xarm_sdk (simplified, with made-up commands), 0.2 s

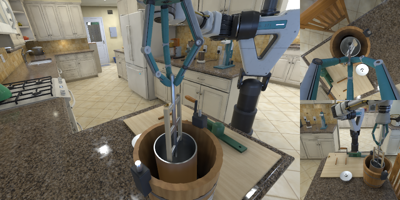R 660 -278 396, 0 7 -100, -8 -99 -7, 5, tips 0 -11 199, 6 4 199, -7 5 199. Base. Camera 950 -191 497, -81 -39 -43, -41 91 -6
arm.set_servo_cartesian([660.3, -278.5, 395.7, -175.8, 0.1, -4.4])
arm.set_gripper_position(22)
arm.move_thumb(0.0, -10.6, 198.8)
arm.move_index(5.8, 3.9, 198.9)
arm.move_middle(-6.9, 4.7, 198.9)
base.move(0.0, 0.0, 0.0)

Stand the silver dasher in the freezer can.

arm.set_servo_cartesian([670.5, -276.1, 371.0, -176.3, 1.5, -4.5])
arm.set_gripper_position(0)
arm.move_thumb(0.0, 0.4, 195.2)
arm.move_index(-6.3, -3.2, 193.8)
arm.move_middle(5.6, -4.9, 193.7)
